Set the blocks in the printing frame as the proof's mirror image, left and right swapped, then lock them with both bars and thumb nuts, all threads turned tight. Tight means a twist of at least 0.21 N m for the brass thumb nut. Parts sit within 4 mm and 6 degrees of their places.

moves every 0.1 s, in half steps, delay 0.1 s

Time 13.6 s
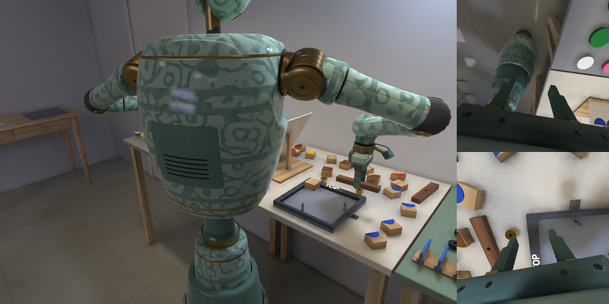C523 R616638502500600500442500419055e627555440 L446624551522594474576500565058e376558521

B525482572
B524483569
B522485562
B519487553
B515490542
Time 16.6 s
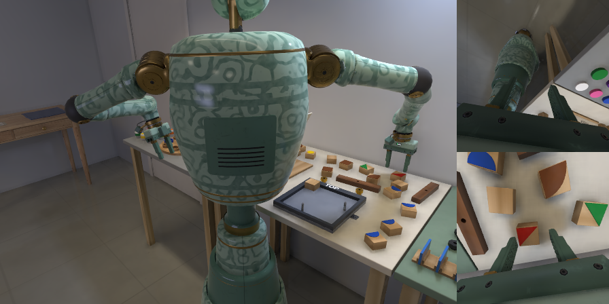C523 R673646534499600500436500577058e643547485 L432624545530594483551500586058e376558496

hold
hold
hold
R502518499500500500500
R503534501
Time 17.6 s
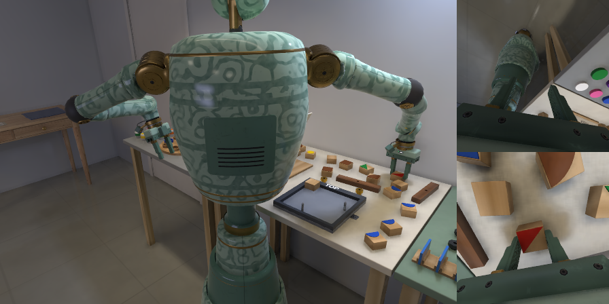C523 R675653534500600500440500580043e640554487 L432624545530594483551500586058e376558496

hold
R500492500
R500478500500500500490
R500456500
R497440499
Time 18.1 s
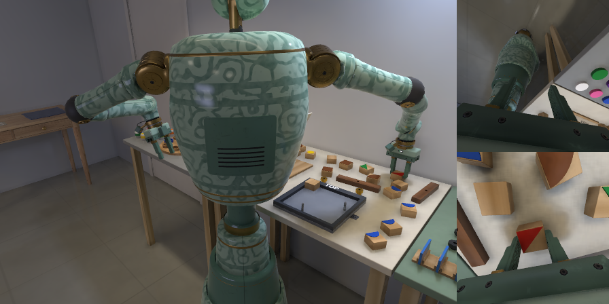C523 R675650534500600500440500580043e642550486 L432624545530594482551500586058e376558496

R484446499
R465462496499498503500
R431478490496496506500
R398486485494496507500
R379492481494496507500
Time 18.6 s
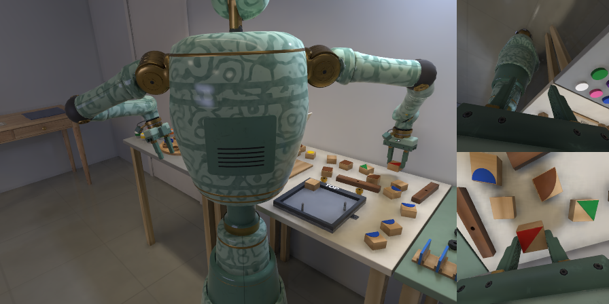C523 R667639533499600499439500579043e645538483 L432624545530594483551500586058e376558496

R374496479494496507500
R372500475496496506500
R373500473498496505500
R372498471499496503500
R371498469501496502500
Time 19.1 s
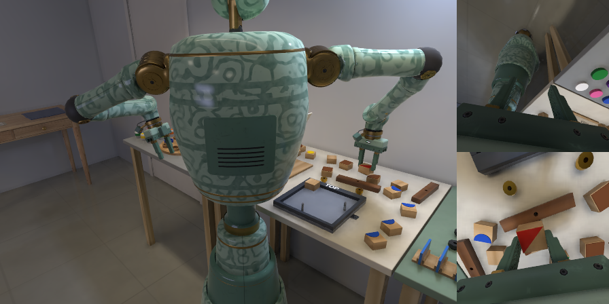C523 R633639526494600495436500577043e645530481 L432624545530594482551500586058e376558496

R372500466501496502500
R374500465502496499500
R374500465503496497500
R374500465505496496500
R379502466505498496500
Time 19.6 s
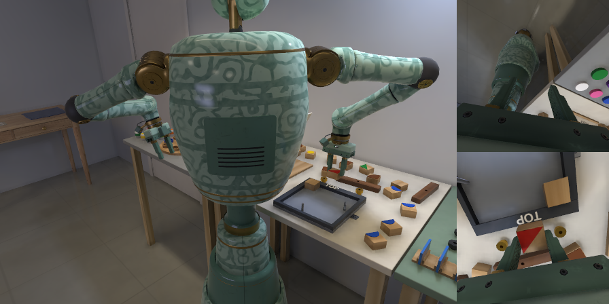C523 R599638517496600496433500574043e644540481 L432624545530594483551500586058e376558496

R388504468505498496500e467604511
R414506476505498496500
R446504487
R474502492502500499500
hold
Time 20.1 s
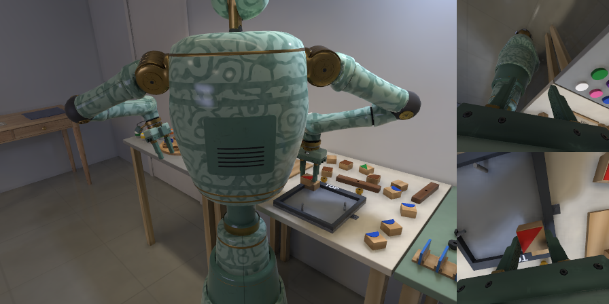C523 R572639510499600500431500572043e636564483 L432624545530594483551500586058e376558496

R501500497
hold
R502504499
R503518501
R505532502
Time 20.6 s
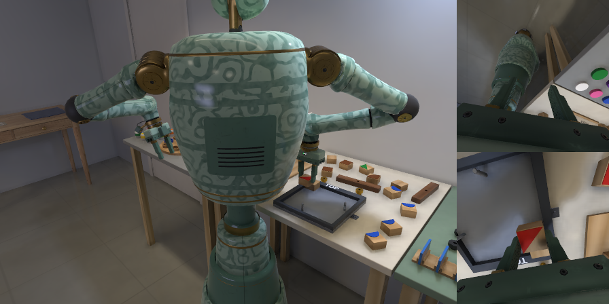C523 R572640509500600501431499572043e636564483 L432624545530594483551500586058e376558496

R505538502
R501534502
R501524506
R501516511
R500508509
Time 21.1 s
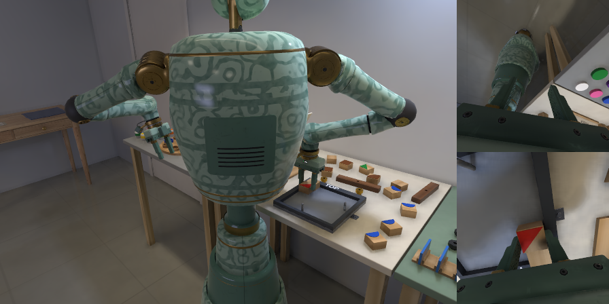C523 R573649511500600500431499572043e634569482 L432624545530594483551500586058e376558496

R500504504499500498512
hold
hold
hold
R501494497
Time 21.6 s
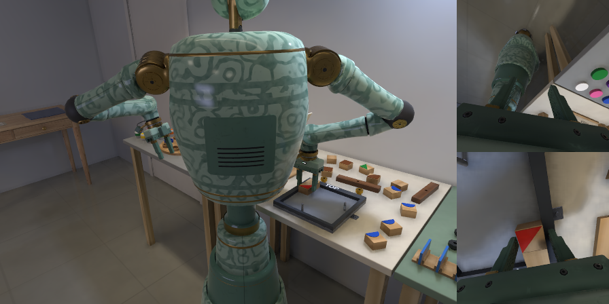C523 R572650512500600500431500572055e634569483 L432624545530594483551500586058e376558496

R500470496
R501446493500498500500
R514456487500486500500
R531480477500470500500
R557490456500448500500
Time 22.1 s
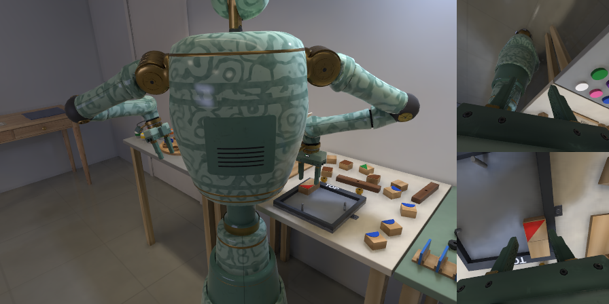C523 R575642509500600500426500567055e637564483 L432625545530594483551500586058e376558496

R578490440500428500500
R587492431498416501500
R589492430497412499500
R591492430499412498500
R584492433500416500500
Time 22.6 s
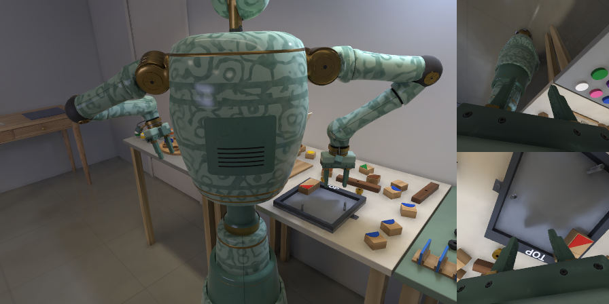C523 R599639491501600500400501493055e645530479 L432624545530594483551500586058e376558496

R563494449500436500500
R540496468500460500500
R520498486498482501500
R506498495
R500500500499500498500
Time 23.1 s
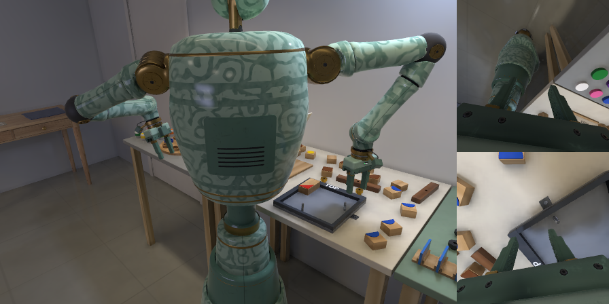C523 R609638483500600500408500460055e645520480 L432624545530594483551500586058e376558496

R500500500
hold
B500500501
B500502508
B500506522
B499509538
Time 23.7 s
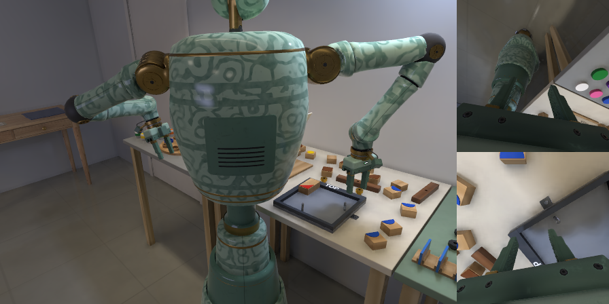C523 R609638484500600500409500459055e644521481 L431624544530594483550500587058e375558495

B499512551
B499515560
B499517567
B499518571
B499517570
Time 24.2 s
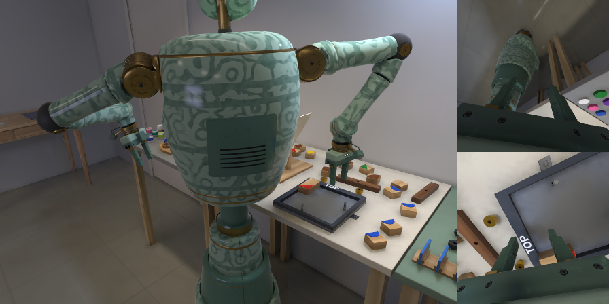C523 R595638505500600500420500440055e628521514 L408624524533594490529500596058e364558460

B498516563
B499514555
B499510544
B499507529
B500504514
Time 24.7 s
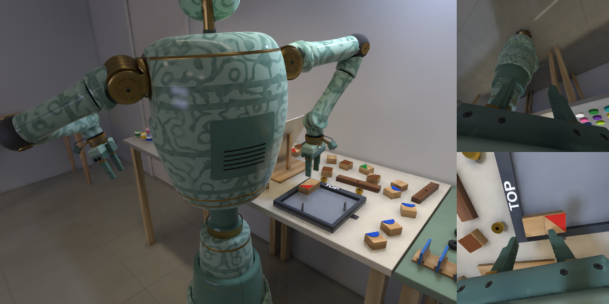C523 R577638522501600500434501425055e611521535 L391625501535594497509500600058e361558432

hold
hold
B500500500
hold
Re509500485
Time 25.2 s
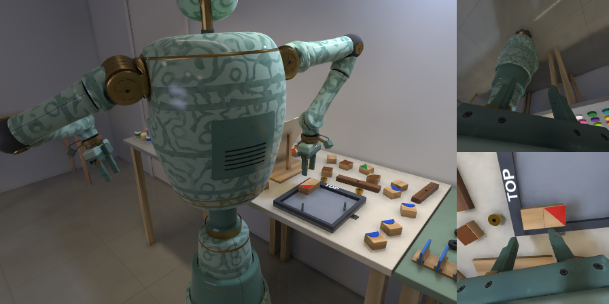C523 R576638523500600500435500424055e610521536 L390624500534594497508500600058e361558431

Re513500476
Re511502480
Re511502480
Re510500482
Re510500482
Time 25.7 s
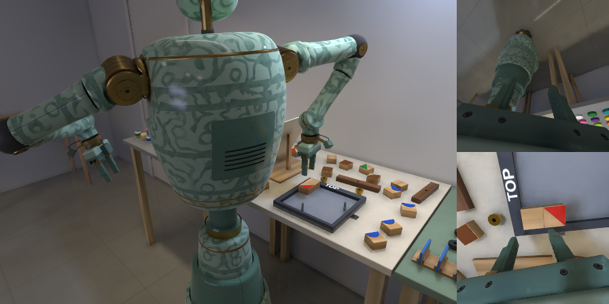C523 R576638523500600500435500424055e612521530 L390624500534594498507500600058e361558431

R502500499e509506476
Re510502478
Re508504479
Re509504476
R500498500e509506472
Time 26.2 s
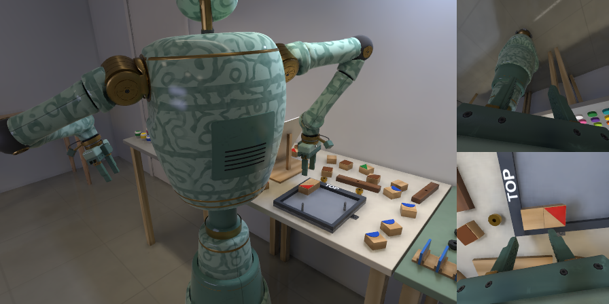C523 R576638523500600500435500424055e615522524 L390624500534594497507500600058e361558431

Re510506469
Re509508467
Re510508465
Re509512458
Re509514456
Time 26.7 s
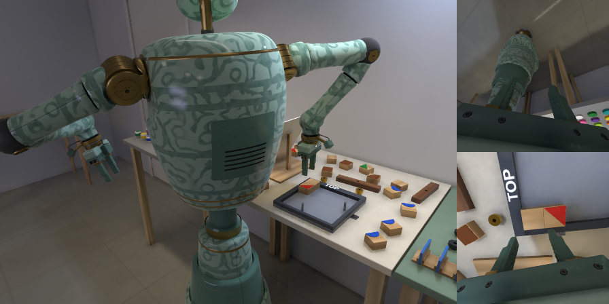C523 R576638523500600500435500424055e618524515 L390624500534594497507500600058e361558431

R502500499499500498500e509518452
Re507520448
hold
R500498500
hold
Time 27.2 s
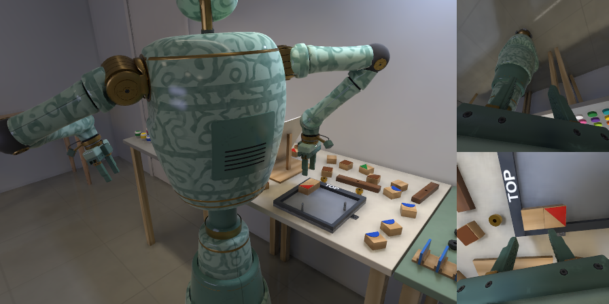C523 R576638523501600500435501424055e619528505 L390624500534594498507500600058e361558431

hold
hold
R511496515501500502503e499488507
R523492531501498502500e498474519
R541488556501496502500e494462531
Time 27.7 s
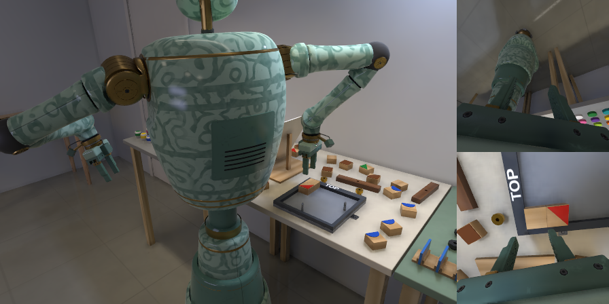C523 R579637526500600500436500423058e619525507 L390624500534594498507500600058e361558431

R556484578501492502500
R562484592501488502500
R566486595503486503500
R564490596503480503500e496500520
R561494600502474504500e496514526
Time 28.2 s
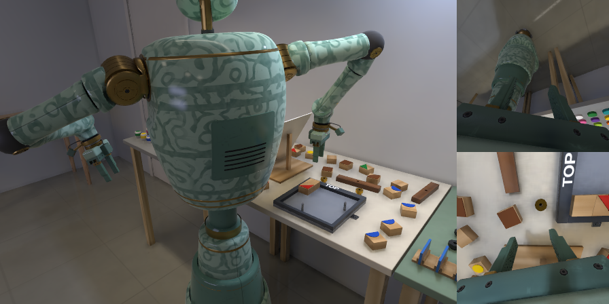C523 R594634547498600502443500418058e617518514 L390624500534594497507500600058e361558431

R554500603503466505500e495526533
R545506603503458505500
R531512605503448505500
R515516605503438505500
R490520603500430504500
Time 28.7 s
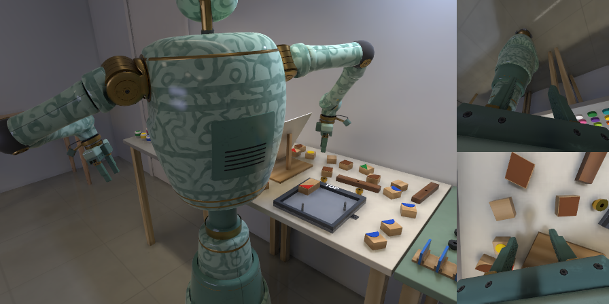C523 R606636579491600501486500401058e614529529 L390624500534594498507500600058e361558431

R468520598500424504500
R444520589500422504500
R428520579500424504500
R421524567499430503500
R422526556499438503500e433538566
